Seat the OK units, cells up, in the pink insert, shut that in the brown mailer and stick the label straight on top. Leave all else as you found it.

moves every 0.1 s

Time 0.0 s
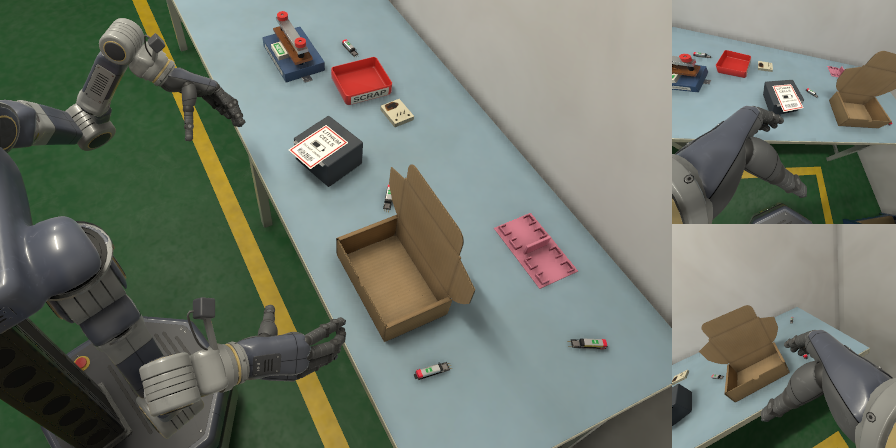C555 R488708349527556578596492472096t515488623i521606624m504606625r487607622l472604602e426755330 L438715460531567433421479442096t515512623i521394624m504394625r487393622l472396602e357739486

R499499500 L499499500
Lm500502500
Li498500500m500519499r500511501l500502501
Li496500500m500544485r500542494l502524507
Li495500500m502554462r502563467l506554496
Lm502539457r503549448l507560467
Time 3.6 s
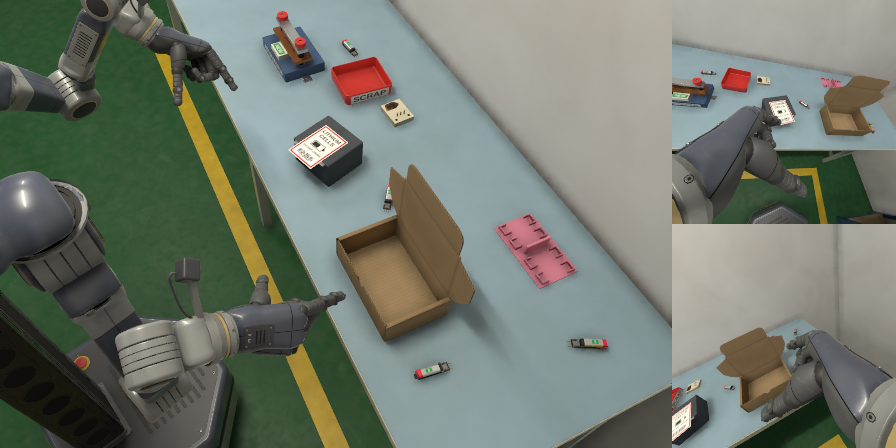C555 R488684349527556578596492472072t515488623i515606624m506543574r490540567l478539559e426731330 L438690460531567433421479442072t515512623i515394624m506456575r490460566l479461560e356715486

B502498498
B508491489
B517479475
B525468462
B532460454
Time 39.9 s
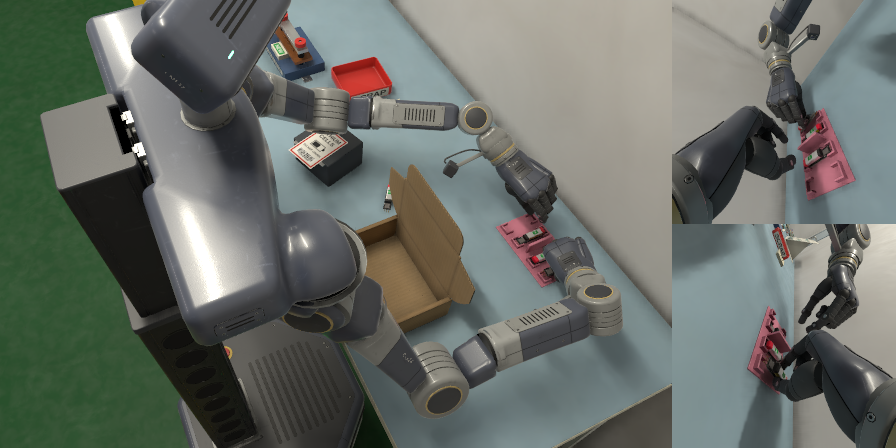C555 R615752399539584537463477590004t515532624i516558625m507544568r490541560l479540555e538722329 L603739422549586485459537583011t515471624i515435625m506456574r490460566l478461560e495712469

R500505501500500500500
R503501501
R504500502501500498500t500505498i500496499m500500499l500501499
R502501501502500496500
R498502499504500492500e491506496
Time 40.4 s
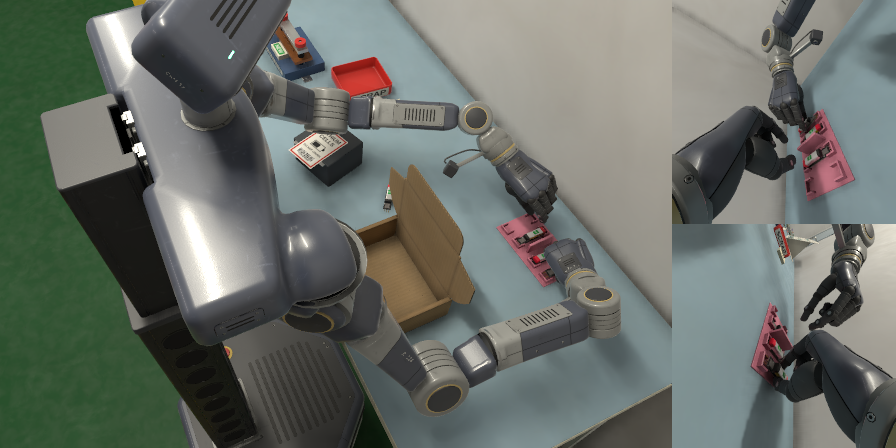C555 R617754400542582539462476590004t515532624i516558626m507544567r490541559l479541554e538722330 L603740422549586485459537583011t515471624i515435625m506456574r490460566l478461560e495712469

R496503498505500489500i501496499
R497503499
Rt502505499i501495498 L499499500
R499500501500500500500t503504500
Rt503505499i501494498r499501499
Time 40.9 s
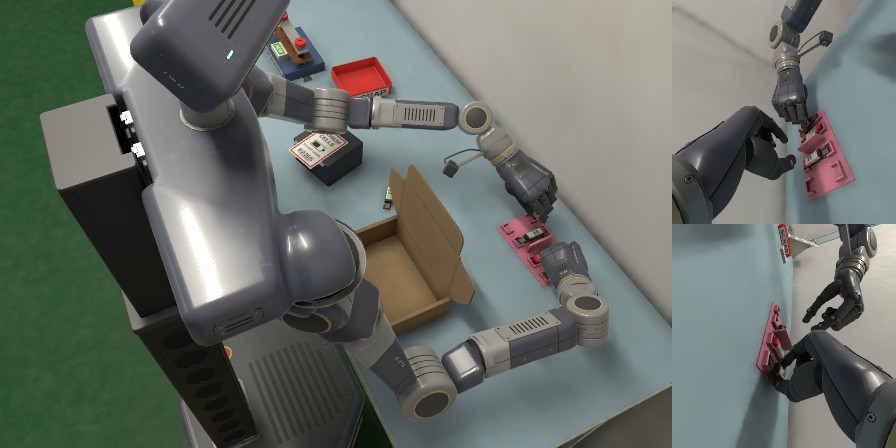C555 R616754400549576542461476589003t514533624i516558625m507544567r490541559l479541554e534725329 L603739422549586485459538583011t515471624i515435625m506456574r490460566l478461560e495712469

Rt502504499m500500499r500501499
Rt500501500i500498500m500500499r501500500
Rt500499500i500501500m500500501r500499501
R499500500t500498500i500502500m500500501
R499497500t500496500i500503500
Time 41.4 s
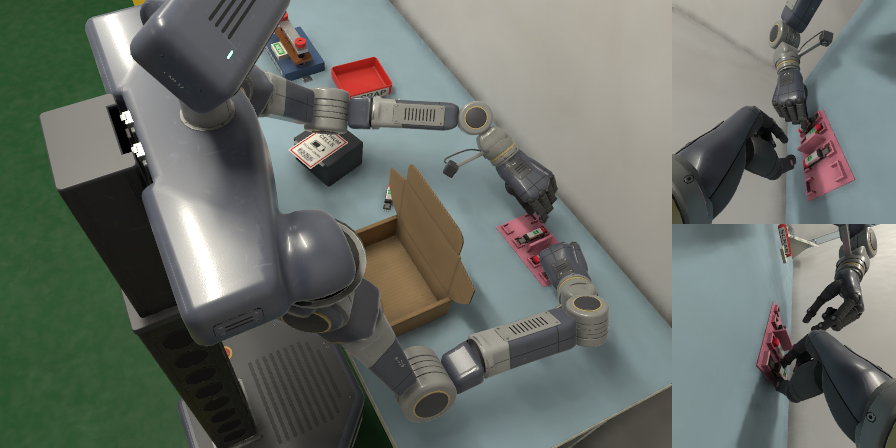C555 R616755400549577542461476589005t514532623i516561626m507544567r490541560l479541554e534725328 L603739422549586485459538583011t515471624i515435625m506456574r490460566l478461560e495712469

R497485498
R495471497t500498500i499503500l500500501
R494468497t501500500m500500502r500500502
R495472498i499502500m499501503l500500502
R498482499t501500501m499501504r500500502
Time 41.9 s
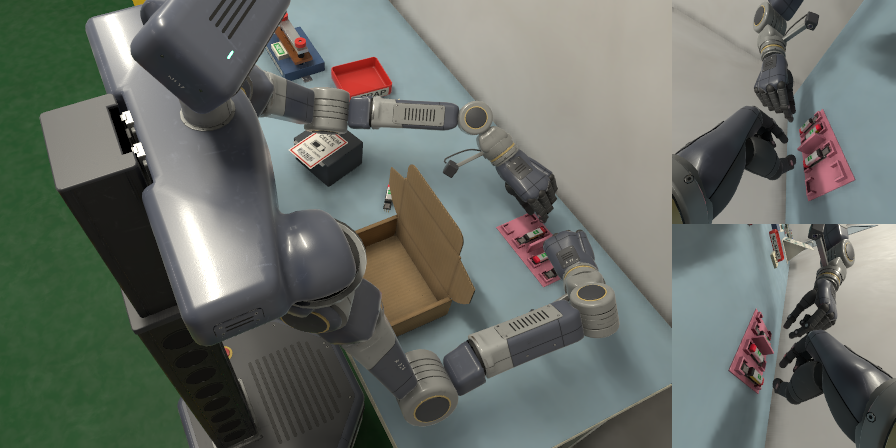C555 R614741398549577542461476589010t514529624i515564626m506544570r490541561l478541555e534725327 L603739422549586485459537583011t515471624i515435625m506456574r490460566l478461560e495712469

R499491500m500500502r500500502l500500502
Rm500500502r500500502
Rm500500502r500500502l500500502
Rr500500502
Rm500500502r500500502l500499501
L498498503t500505500i500495500
Rm500499501l501498501 L494495514501497501500t500508500i500492500
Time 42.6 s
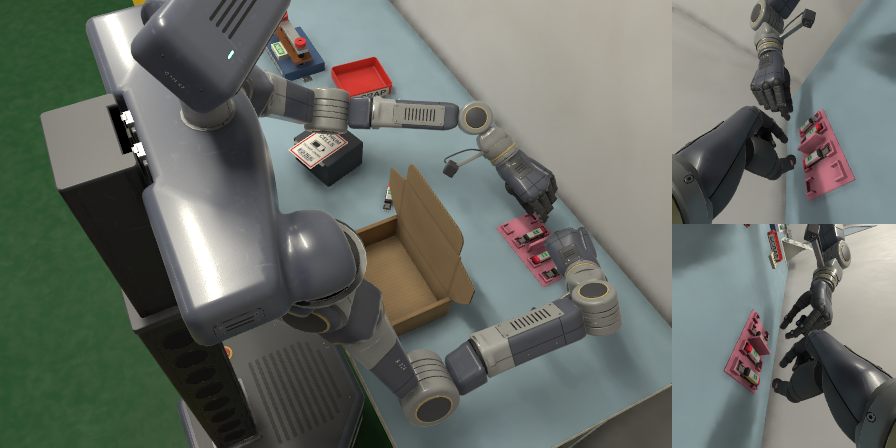C555 R615740398549577542461476589010t515529625i515565626m506544573r490541565l478540558e535724327 L603739422549586485459537583011t515472624i515435625m506456574r490460566l478461560e495712469

Rl501499501 L489491528502494502500
L484489538502492503500
L478487542503490503500e478501522
L471487540503489504500e472503522
L463488534503488505500e468507517
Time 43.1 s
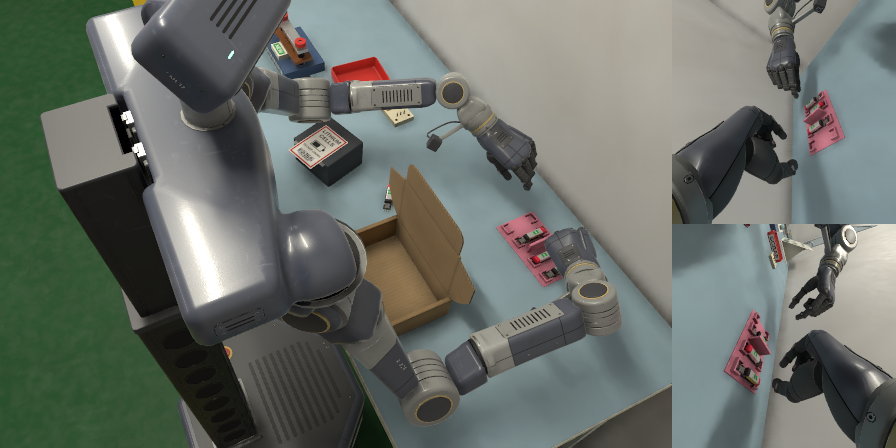C555 R614741398548577542461476589010t515529625i515565626m506543574r490541566l479539559e535724327 L593734442546589497444531577023t515479624i515427625m506456574r490460566l478461560e484713479

L457489526504487505500e466510511
L454490521504487505500e465512506
L453491519504487505500e466513502
L452491519504487505500e468512499
L452491519504487505500
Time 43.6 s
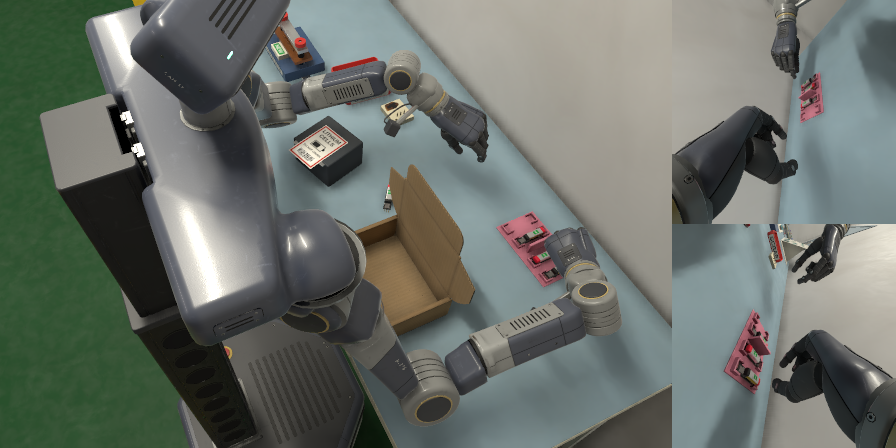C555 R614740398548577542461476589010t515529625i515565626m506543574r490541566l479539559e535724327 L569728455537592513425521562023t515479624i515427625m506456574r490460566l478461560e464720481

L452492518504486506500
L452496512504485506500
L452500505504485506500
L455507493505485507500
L460514483505484507500e484517470
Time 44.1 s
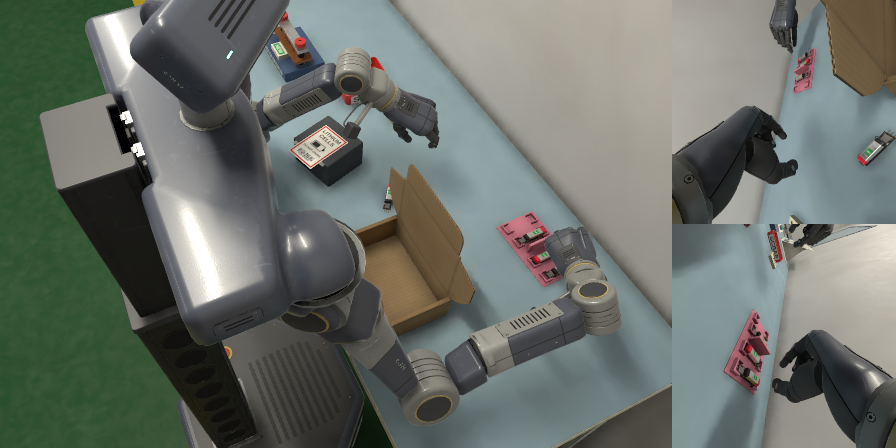C555 R614740398548577542461476589010t515529625i515565626m506543574r490541566l479539559e535724327 L543727461522593529409509540023t515479624i515427625m506456574r490460566l478461560e450728472

L466521477504485507500e484518462
L471525476504487506500e482517455
L481525481503492504500e480508473
L490526487501496502500e480496505
L494529492e481491520
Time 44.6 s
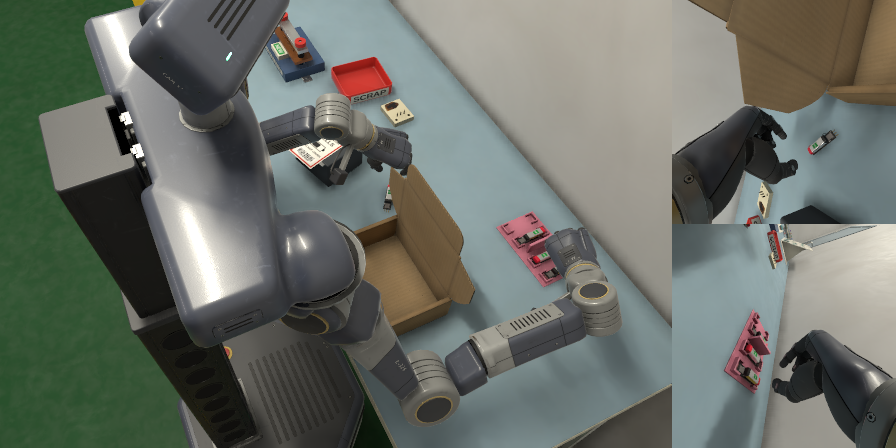C555 R614740398548577542461476589010t515529625i515565626m506543574r490541566l479539559e535724327 L530740451508593537402500521023t515479624i515427625m506456574r490460566l478461560e439734458

L496527494e485491518
L497520496500500500500e490493511
L498511497
R499499499 L499505498
hold
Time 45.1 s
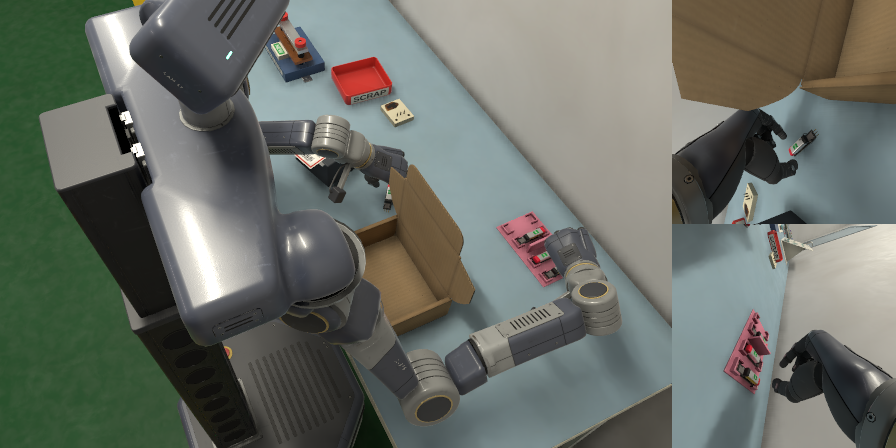C555 R614740398549577542461476589010t515529625i515565626m506543574r490541566l479539559e535724327 L529749449508593537402500520023t515479624i515427625m506456574r490460566l478461560e434730464

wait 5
L499500499
hold
hold
hold
L501506497t500496500i500504500
L502513494
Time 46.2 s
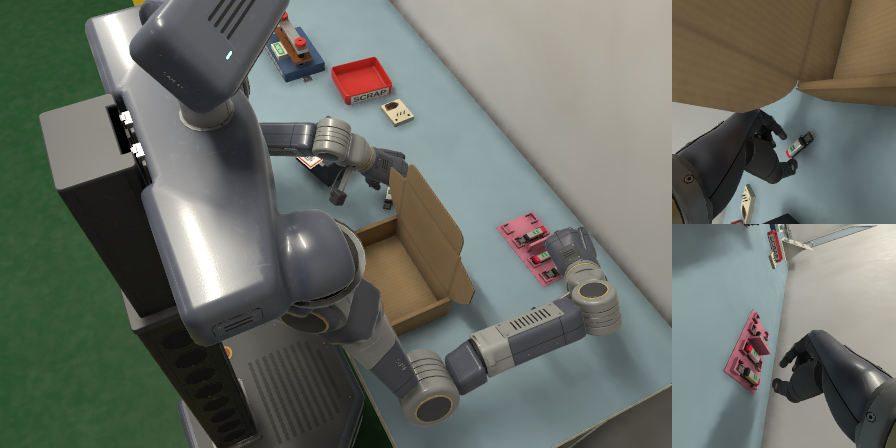C555 R614740398549577542461476589010t515529625i515565626m506543574r490541566l479539559e535724327 L530751448508593537402500520020t515477624i515429625m506456574r490460566l478461560e434730464

L502515496500501500500t500496500i500504500
L501512501t500497500i500504500
L500507502t500497500i500504500
L499502501t500497500i500504500
Lt500497500i500504500
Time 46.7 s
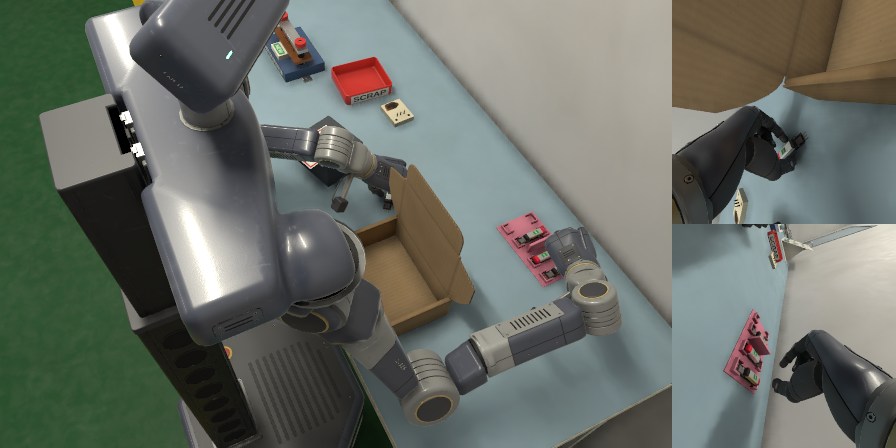C555 R614740398549577542461476589010t515529625i515565626m506543574r490541566l479539559e535724327 L531756448508593537402500521013t515473624i515434625m506456574r490460566l478461560e433729466

Lt500497500i500504500
Lt500497500i500505500
Lt500496500i500505500
Li501505500
L499498500t500497500i501506500
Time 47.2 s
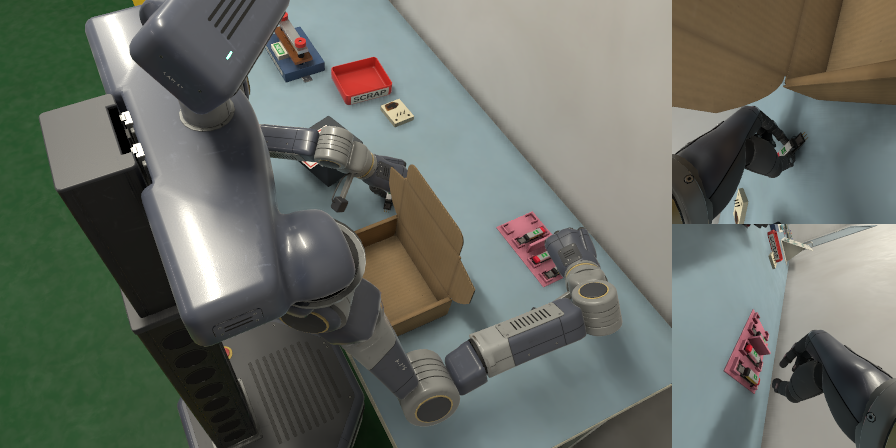C555 R614740398548577542461476589010t515529625i515565626m506543574r490541566l479539559e535724327 L531755448508593537402500521005t515468624i516440626m506456574r490460566l478461560e433729466

L499483500t500496500i501506500
L499468500t500499500i500503499e513511481
L499464499t501494498i501506497m500500499r500500499l500500499e516514473
L499470499t501490497i502510496m500500497r500500497l501500497
L499482500t501488496i502511496
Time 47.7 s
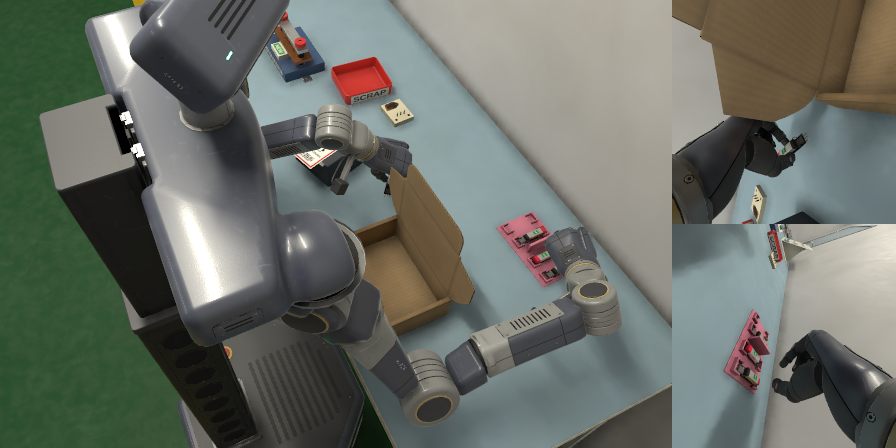C555 R615740398549577542461476589010t515529625i515565626m506543574r490541566l479539559e535724327 L531741448508593536402500521003t515467624i516442625m506456572r490460564l479461558e439734456

Lm500500497r500500497l501499497
Lm500500497r500500497
Lm500500497r500500497l500500498
Lm500500497r500500497l500500498
hold
L504498501499502500500m500500497r500499497l500499498
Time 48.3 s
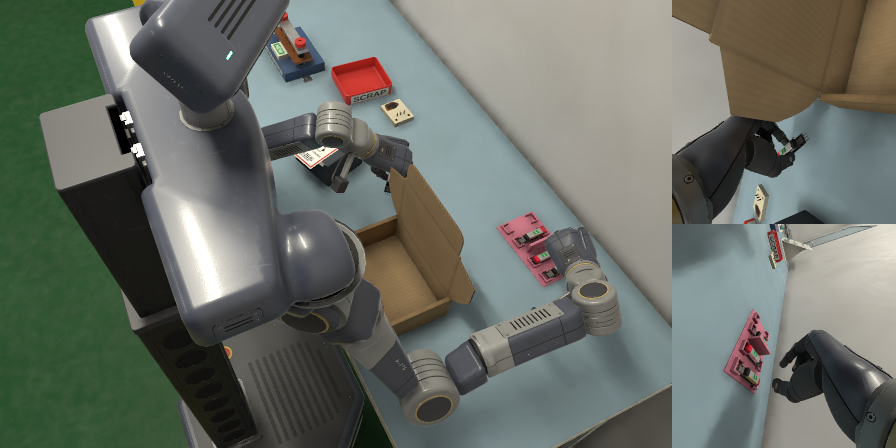C555 R614740398548577542461476589010t515529625i515565626m506543574r490541566l479539559e535724327 L531740448508593537402500521003t515467624i516442625m506456568r490460559l479460554e440735455

L512496504498507499500e511503492
L520495506497512499500m500500497l500499498e516498512
L527492508496515498500m500500497r499499499e522490536
L532489509494516497500e524483546
L533488510494516497500
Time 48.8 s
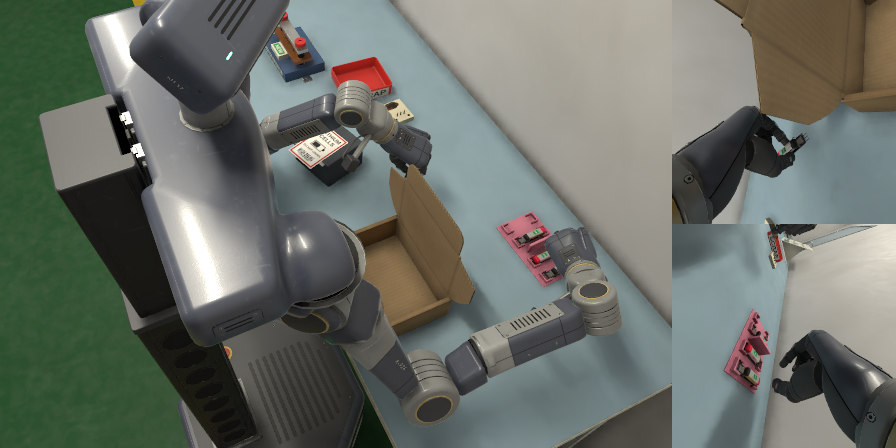C555 R615740398549577542461476589010t515529625i515565626m506543574r490541566l479539559e535724327 L543737451517595528409504542003t515467624i516442625m507456563r490458557l478459551e450732465

L534489508495517497500m500499499r500499499l500499499
L535491504495517497500
L538493499494517497500
L542496494494516497500
L544500487495515497500
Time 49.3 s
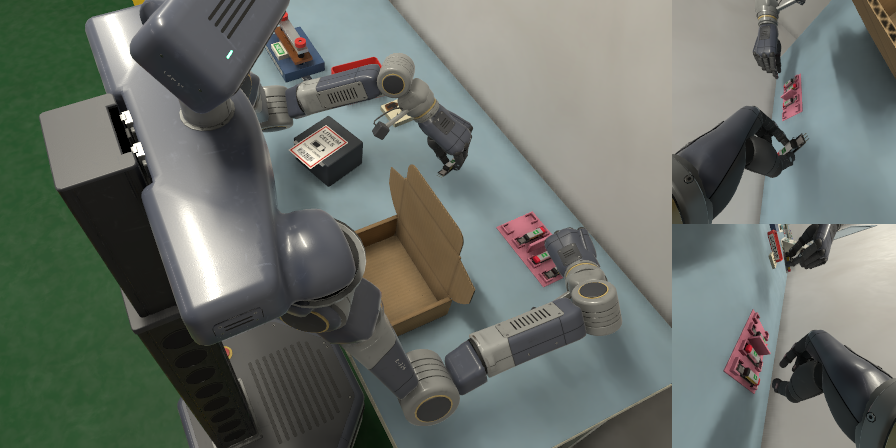C555 R614740398549577542461476589010t515529625i515565626m506543574r490541566l479539559e535724327 L562733451526596513425512566003t515467624i516442625m507455562r490458556l478458550e466720481

L543504480495514497500
L542507476496513498500
L541508473497511498500
L540509473497511498500
L539511474497511498500
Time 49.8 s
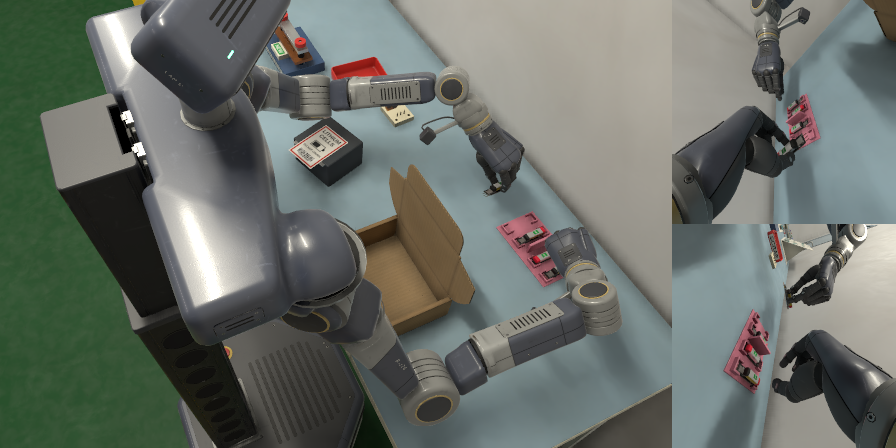C555 R615740398549577542461476589010t515529625i515565626m506543574r490541566l479539559e535724327 L589736437531595496446521582003t515467624i516442625m507455562r490458556l478458550e488711478

L532516479497508498500
L521523486498505499500
L511527494
L505525498e505501492
L500519500
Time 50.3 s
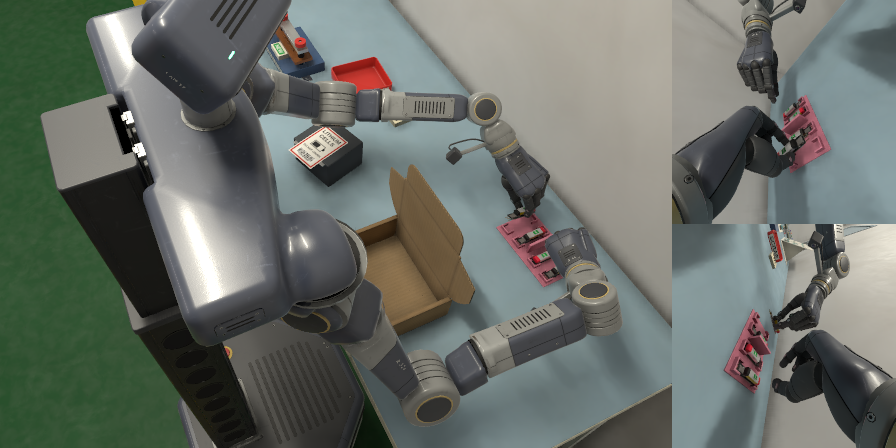C555 R615740398548577542461476589010t515529625i515565626m506543574r490541566l479539559e535724327 L600747430531594490454524585003t515467624i516442625m507455562r490458556l478458550e499708469

L499510501
L499504500
hold
Lt502489497r500499500
hold
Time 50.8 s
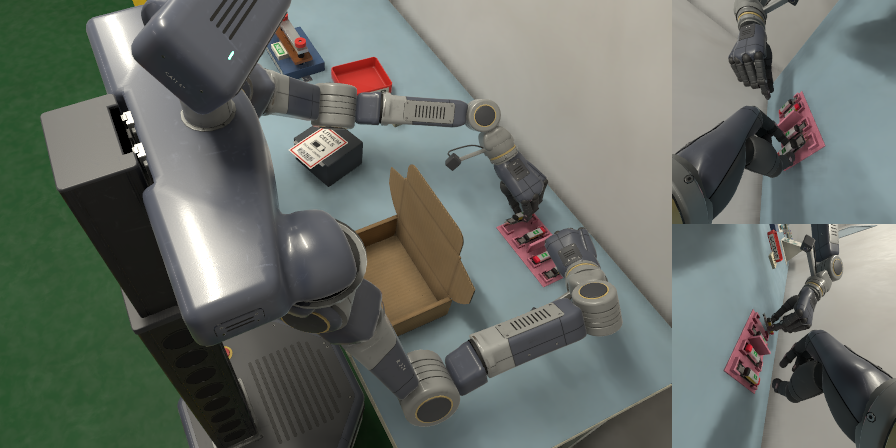C555 R615740398548577542461476589010t515529625i515565626m506543574r490541566l479539559e535724327 L601751430532594491454524585003t515467624i516442625m507455562r490457556l478458550e499708469

hold
hold
L499500499500501499500
L499502498
L499505498
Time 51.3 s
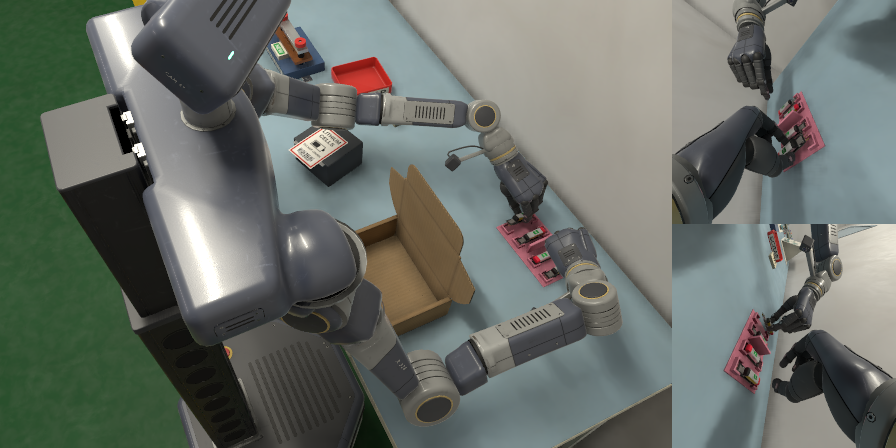C555 R615740398548577542461476589010t515529625i515565626m506543574r490541566l479539559e535724327 L601751430532594490455524586003t516467624i516442625m507455562r490457556l478458550e499709468

L499507500
L501505502
L502501503501501500500
L502499502501501498500
L501500501502500496500
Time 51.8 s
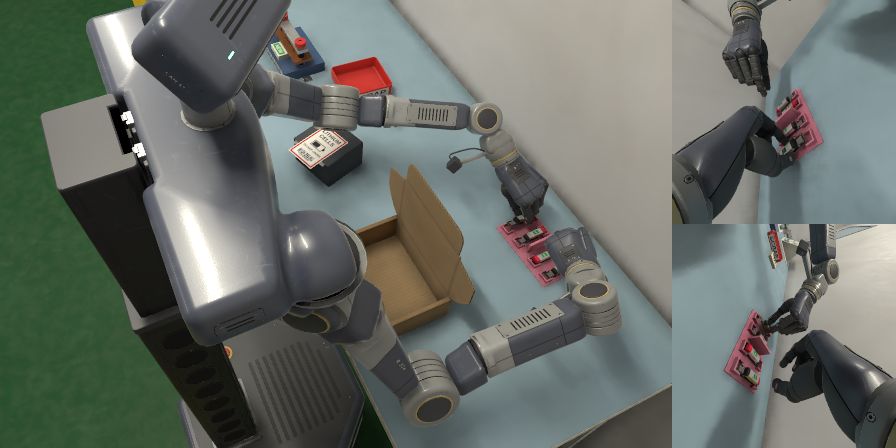C555 R615740398548577542461476589010t515529625i515565626m506543574r490541566l479539559e535724327 L602753430533594491456524586003t516467624i516442625m507455562r490457556l478458550e500708467

L498502501504499492500
L496503500505500490500
L496503500503500493500
L498501500
hold
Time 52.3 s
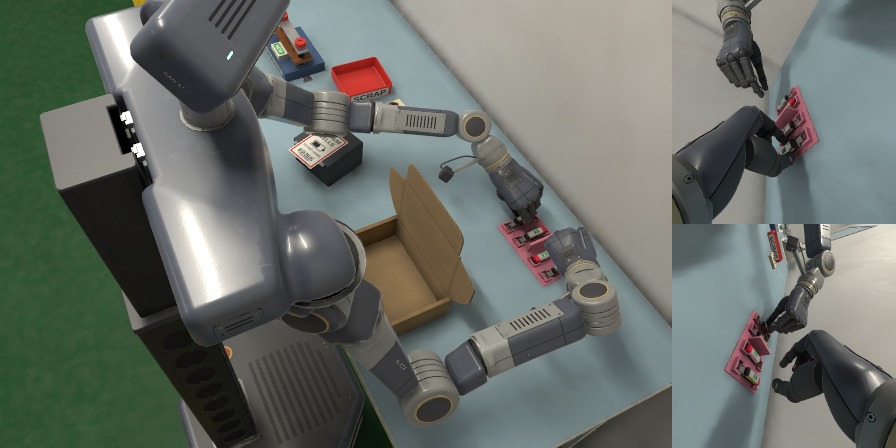C555 R614740398549577542461476589010t515529625i515565626m506543574r490541566l479539559e535724327 L602754431544590496458524587003t516466624i516442625m507455562r490457556l478458550e495713468

hold
L499500500t501495499i501505499
Lt499500500i500500501
L498499500t500502500i500499500
L498497500t500503500i500498499
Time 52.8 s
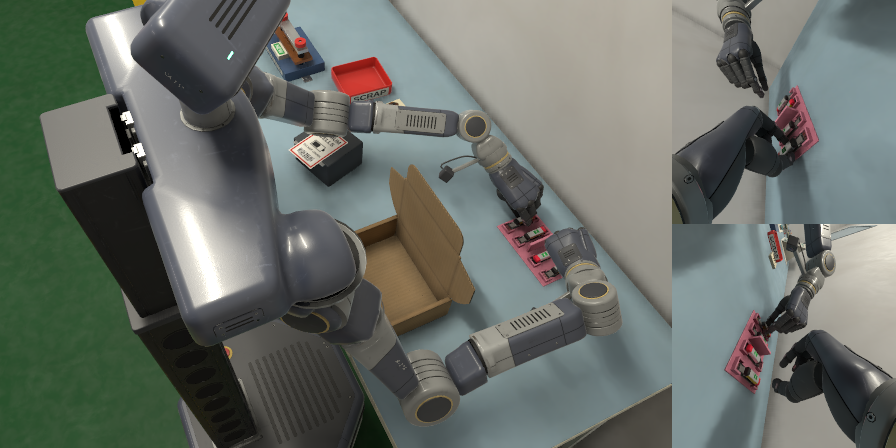C555 R615740398548577542461476589010t515529625i515565626m506543574r490541566l479539559e535724327 L602754431544590496458524587005t515467624i516440626m507455562r490457556l478458550e495713468

L497491500t500504500i499497499
L496483500
L496475501t500501500i499497500m500501504r500502503l500502503
L496470500r500503504l500501503
L497475500m500501507r500502507l501502506e503491509
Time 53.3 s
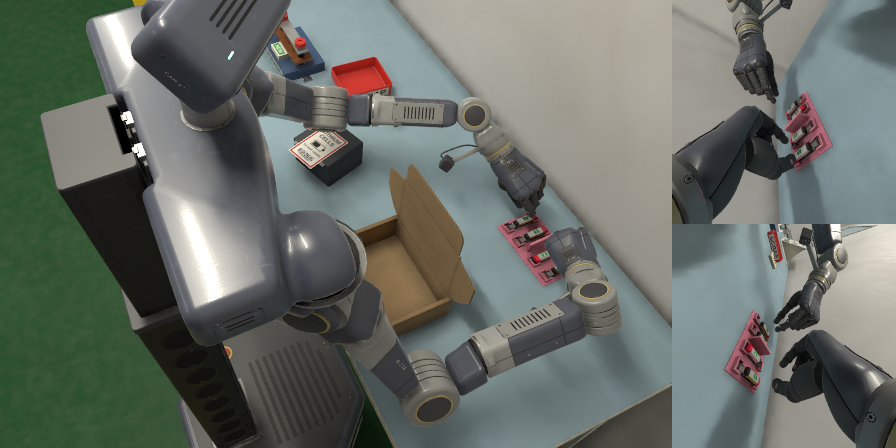C555 R615740398549577542461476589010t515529625i515565626m506543574r490541566l479539559e535724327 L601744431544590496458524587010t515471624i515436625m507456565r490459559l478459553e494711471

L498482500m500500504l501501503
L499489501t500501500r500501503
L498495500m500500502r500500502l500500502
Lr500500502
Lm500500502r500500502
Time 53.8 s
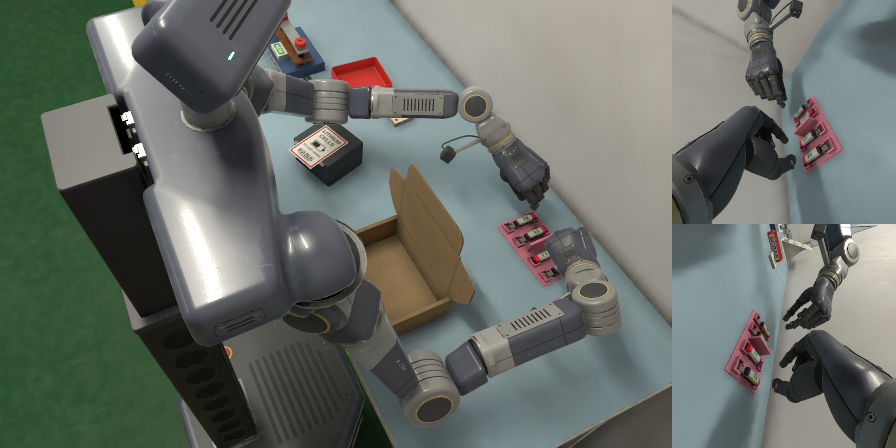C555 R615740398548577542461476589010t515529625i515565626m506543574r490541566l479539559e535724327 L600739431544590496458524587010t515471624i515435625m507456571r490460565l478460558e495709473

Lm500500502l500500502
Lm499500502r500500501
R499499498 L499499498501500499500t500503500i500497500m499500502
R499495485 L501495488506500498500m500500502
R500490471 L502491475511500498500l501500500
R501487459 L503488465515500497500m500500501
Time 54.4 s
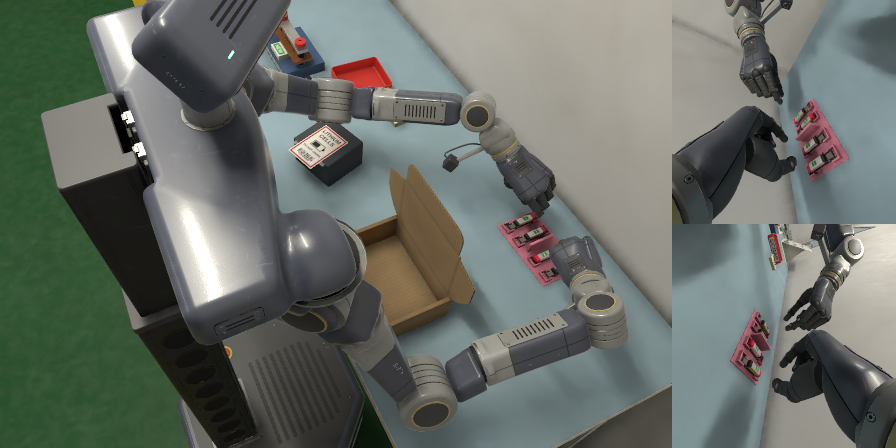C555 R615738390549577542461476589010t515529625i515565626m506543574r490541566l479539559e534724324 L601737424546589506458515590015t515474624i515433625m506456574r490460566l479461559e497708472

R502486452 L504489461516500496500
R502486451e501493481 L505501468514500496500
R502486453 L506515479510500497500
R501488463 L506522492505500499500
R500491475 L504522500
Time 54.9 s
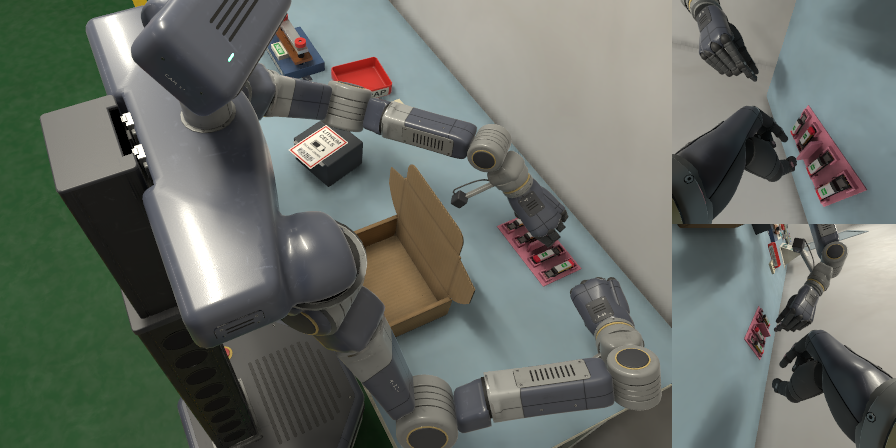C555 R616731366549576542461476589010t515529625i515565626m506543574r490541566l479539559e534722316 L605742412549584523458500591015t515474624i515433626m506456574r490460566l479461559e505704464

R499495486 L501514503
R499497494 L499506501
hold
hold
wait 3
R498499501 L498499502
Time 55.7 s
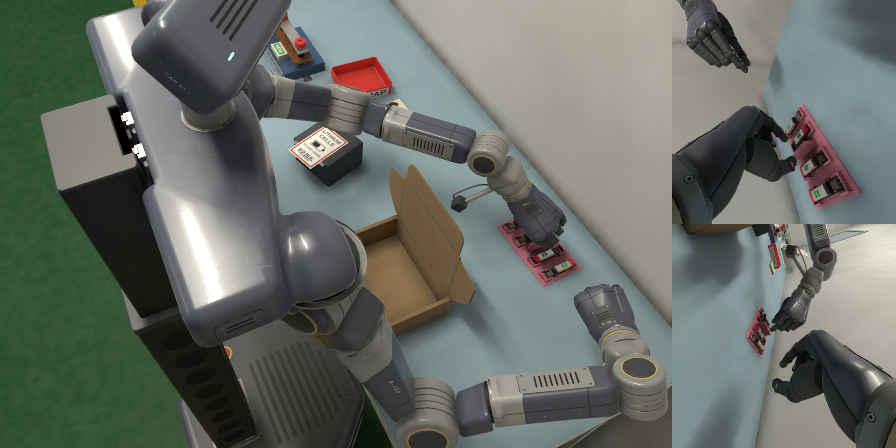C555 R616730363548577542461476589010t515529625i515565626m506543574r490541566l479539559e534721314 L606745413549584522459500591015t515474624i515433626m506456574r490460566l479461559e504705463

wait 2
R499499501
hold
L499500500t500497501i500504500
L502506502500499500500t500496501i500505500
L504513503t500495500i500505500
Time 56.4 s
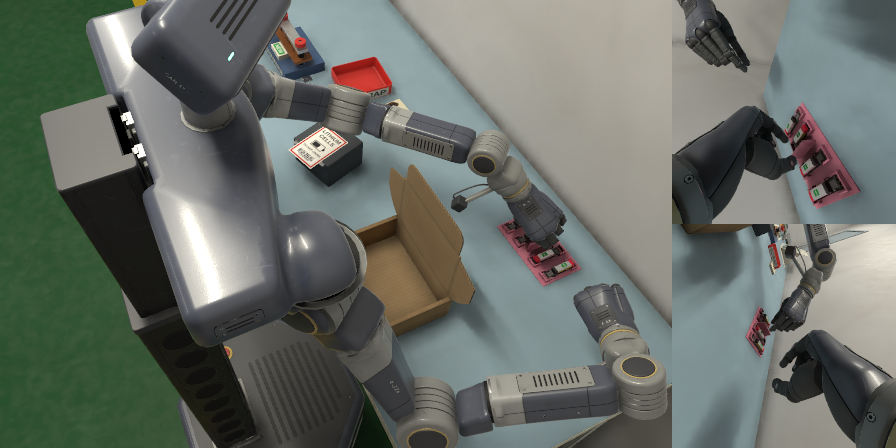C555 R616730363548577542461476589010t515529625i515565626m506543574r490541566l479539559e534721314 L606746413549584523458500591011t515472625i515436626m506456574r490460566l479461559e504705463

L503515503500499499500t500494500i500506500e502500496
L502513503t500494500i501506500
L500507502t500495500i501506500
L499502500500500500500t500494500i501506500
Lt499495500i500506500
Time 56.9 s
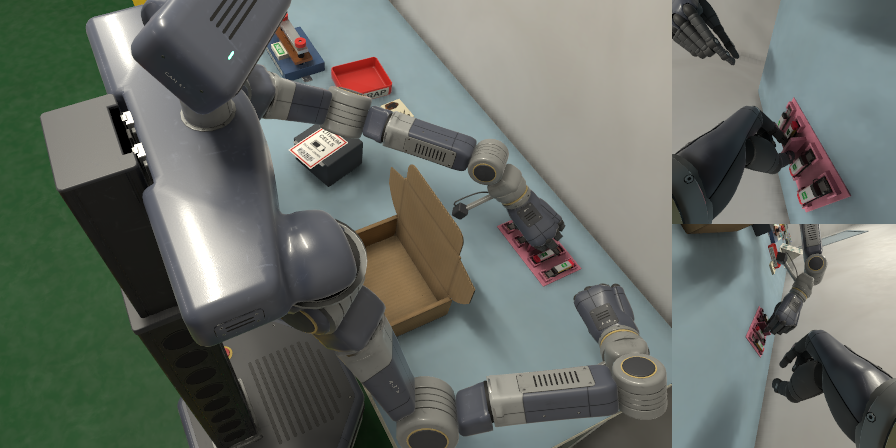C555 R616730363548577542461476589010t515529625i515565626m506543574r490541566l479539559e534721314 L608752414550584523457500590000t515465625i516443626m506456574r490460566l479461559e504706462

hold
Lt501495498i501505498m500500499r500500499
L499499501t501492497i501508497m500500497r500500497l500500497
hold
Lt501490497i502510497m500500497r500500497
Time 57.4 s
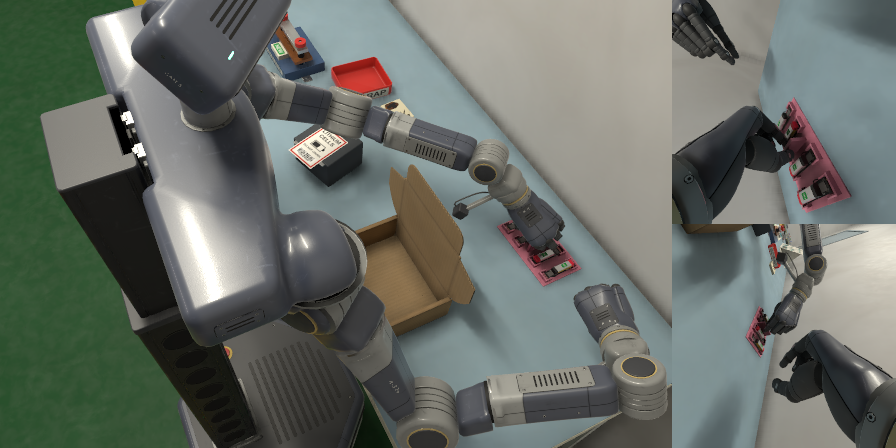C555 R616730363548577542461476589010t515529625i515565626m506543574r490541566l479539559e534721314 L608752414549584523457500590000t515462625i516446626m506456572r490460564l479460557e505706462

Lm500500497r500500497l500500498
L499497501t500491497m500500497r500500497l500499498
L498491500
L498483500m500500497r500499498l500499498
L498477500
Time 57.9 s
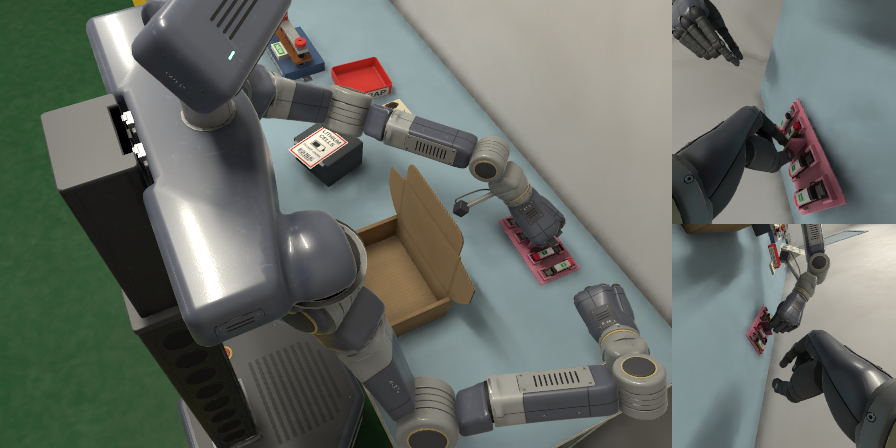C555 R616730363548577542461476589010t515529625i515565626m506543574r490541566l479539559e534721314 L608748414549584523457500590000t515462625i517446626m506456568r490460560l478459554e505705463

L497474500
L496475499m500499498r500499498l500500499
L496478499
L497487500
L498495500
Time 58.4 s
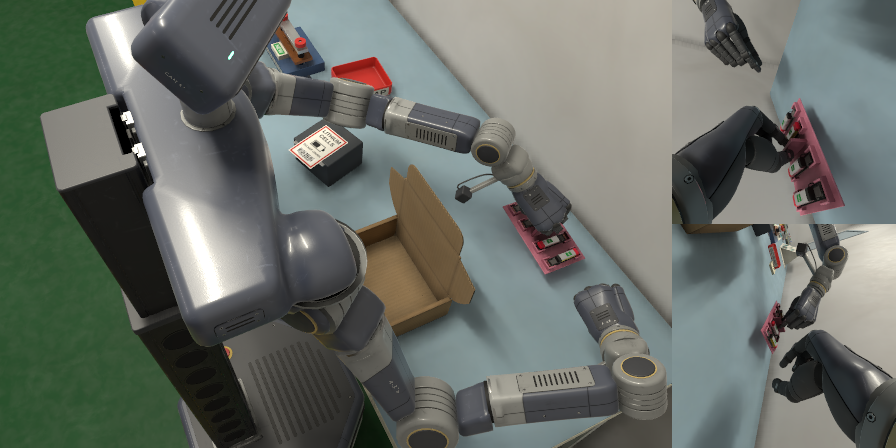C555 R616730363548577542461476589010t515529625i515565626m506543574r490541566l479539559e534721314 L607738414549584523457500590000t515462625i517446626m506455565r490459558l478459553e506702465

hold
hold
L496485502t502491498r499499500
L492471504499500499500
L490459506e500488514
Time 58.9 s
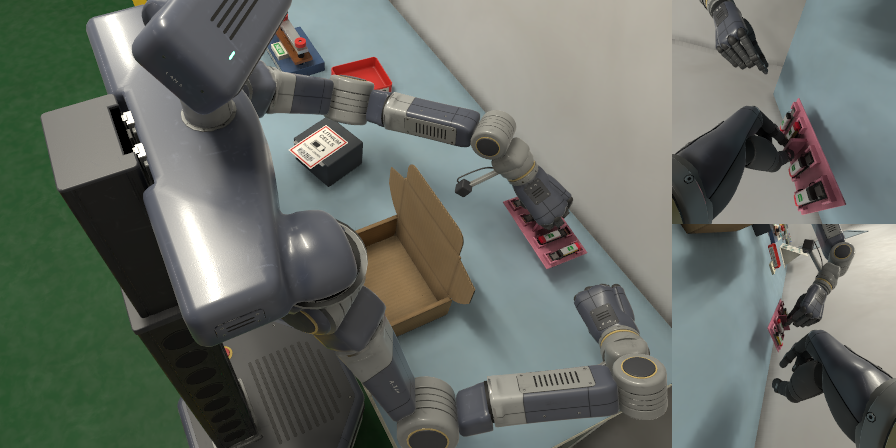C555 R617730363548577542461476589010t515529625i515565626m506543574r490541566l479539559e534721314 L606732414550584523457501590000t515462625i517446626m506455565r490458558l478459552e506701467

L488455507499500499500e502485514
L488452507498500499500e502484513
L488452507e502483511
L488452507499499499500e503482509
L488452507498499499500e504480509
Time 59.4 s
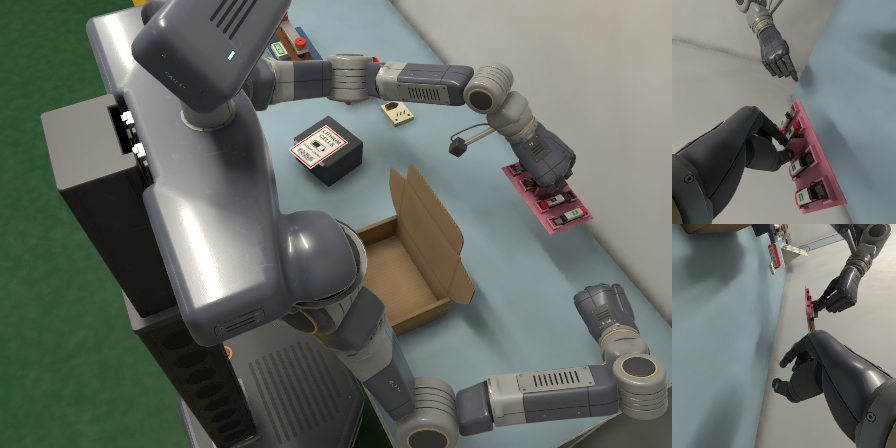C555 R616730363548577542461476589010t515529625i515565626m506543574r490541566l479539559e534721314 L600706418551583521457504590000t516462625i517446626m506455565r490458558l478459552e506692474

L488452507
L488451507499500499500
L488452507498500499500
L488455507498500499500
L490462505
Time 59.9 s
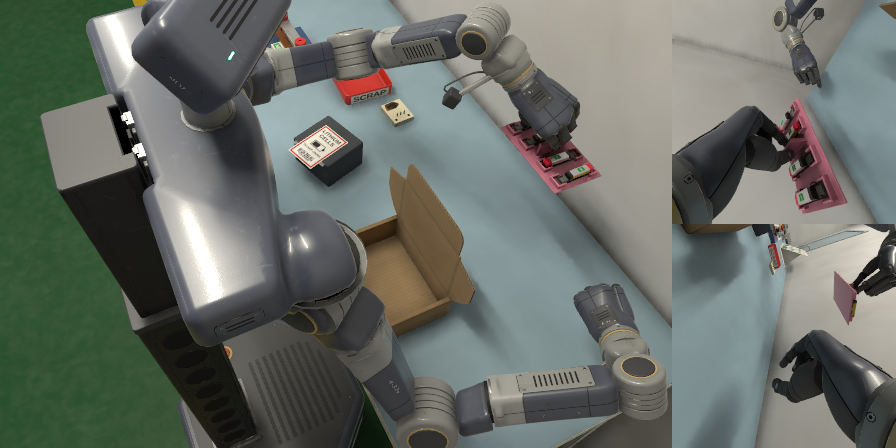C555 R616730363548577542461476589010t515529625i515565626m506543574r490541566l479539559e534721314 L595683421553583519457507590000t516462625i517446626m506455565r490458558l478459552e508681477

L493472503
L496486502500499500500
L497495501
hold
hold
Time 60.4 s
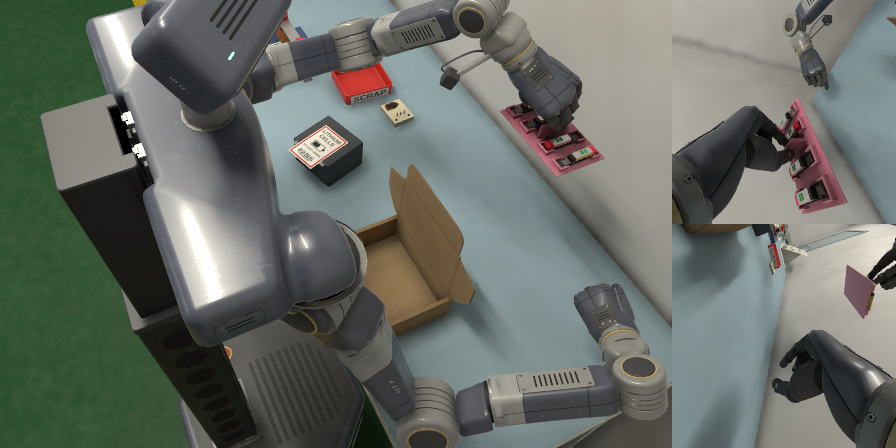C555 R616730363548577542461476589010t515529625i515565626m506543574r490541566l479539559e534721314 L592674422553583519456508590000t516462625i517446626m506455565r490458558l478459552e509677478

hold
B494498500
B484495500
B473491500
R495497497 B463488500
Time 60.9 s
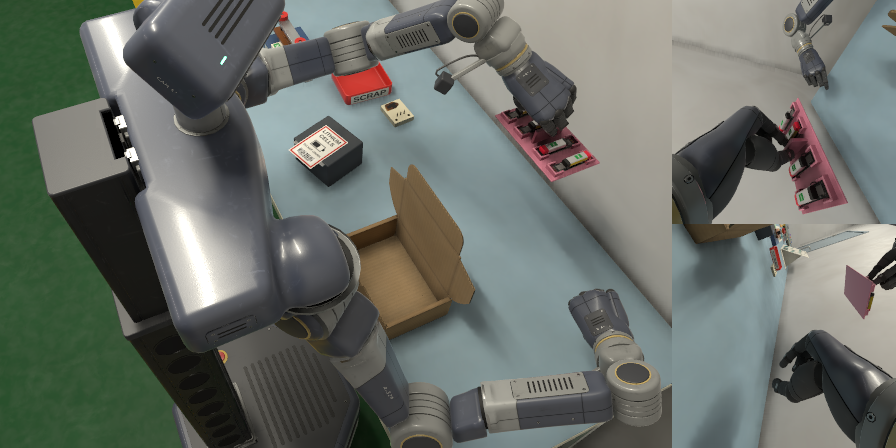C555 R612731360548577542461476589010t515529625i515565626m506543574r490541566l479539559e529721310 L588674419553583518456508589000t516462625i517446626m506455565r490458558l478459552e504677473

L495497497500500499500 B454485500
B447482500
B442481501
B439480501
B438480500
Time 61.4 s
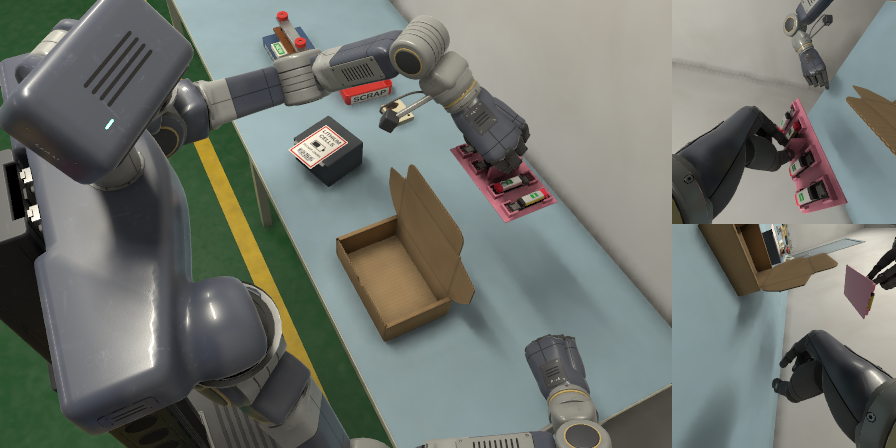C555 R589730338548577542460476589010t515529625i515565626m506543574r490541566l479539559e507721289 L565674397553583518456508589000t516462625i517446626m506455565r490458558l478459552e482677453

B439480500
L499499500 B442481500
B448483500
B455486500
B464488500
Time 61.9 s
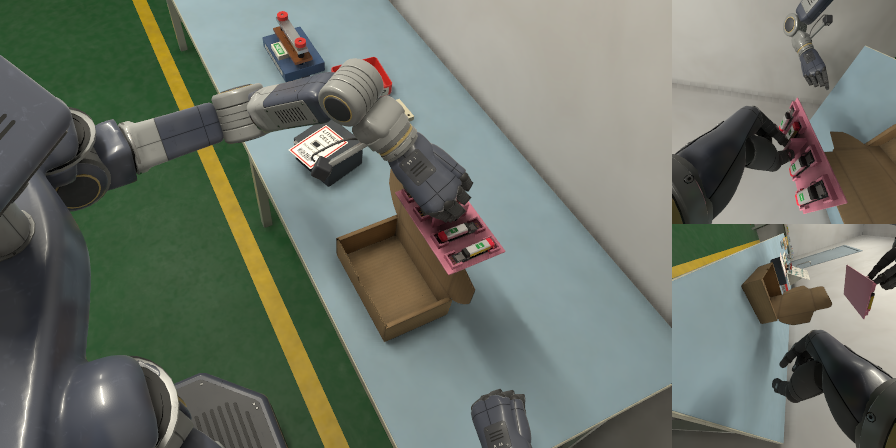C555 R566730316549577542460476589010t515529625i515565626m506543574r490541566l479539559e484721268 L542673375553583519456508589000t516462625i517446626m506455565r490458558l478459552e459677431

B473491500
B484495500
hold
hold
hold
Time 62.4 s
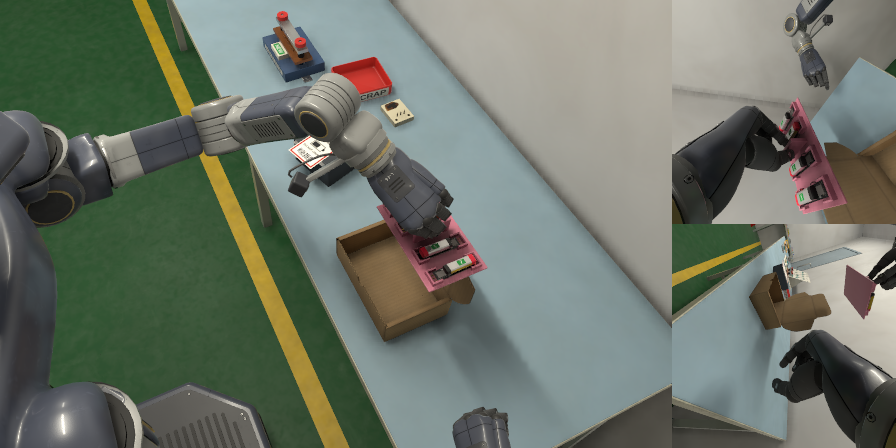C555 R560730311548577542461476589010t515529625i515565626m506543574r490541566l479539559e478721262 L536674370553583518456508589000t516462625i517446626m506455565r490458558l478459552e452677425

hold
hold
hold
hold
hold
